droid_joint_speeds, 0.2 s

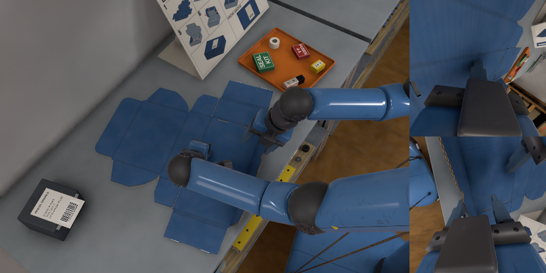R joints -32 -2 107 -10 -88 -62, 442 -35 877, 34 1 -94, 94 4 34, 61. L joints -7 26 49 43 -72 -4, 577 11 815, 5 -66 -75, 2 -75 66, 0. Torso joints 740. Base. Camera 324 530 1818, 23 -48 -85, -92 -38 -4

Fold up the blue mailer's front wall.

[0.24, 0.45, -0.42, 0.16, -0.15, -0.23, 0.36, 0.00, 0.00, 0.00, 0.00, 0.00, 0.00, 1.00, 0.000, 0.000, 0.000, 0.00]
